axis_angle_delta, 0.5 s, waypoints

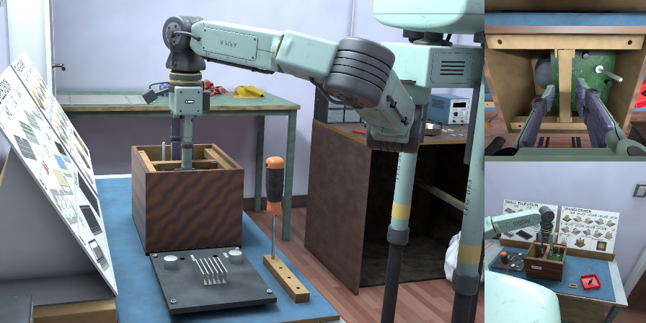R 683 -16 166, 0 0 -100, 4 -100 0, 36. Base. Camera 868 1120 441, -25 -94 -24, -97 25 4

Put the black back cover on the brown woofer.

position: 0.0 1.6 4.0; rotation: 0.00 0.00 -1.00 6.8; gripper: 5.6
base: 0.0 0.0 0.0
